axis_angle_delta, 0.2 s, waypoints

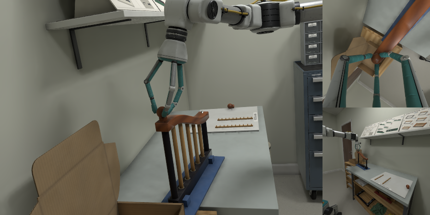R 788 -258 331, 34 4 -94, -80 53 -26, 27, tips 0 -19 199, 17 8 199, -17 12 200. Base. Camera 948 562 560, -18 -95 -25, -96 22 -14

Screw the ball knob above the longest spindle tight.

position: 0.0 0.0 0.1; rotation: 0.34 0.04 -0.94 41.3; gripper: 1.2; thumb: 0.0 0.7 -0.2; index: -1.4 -0.4 -0.4; middle: 1.2 -1.2 -0.5
base: 0.0 0.0 0.0
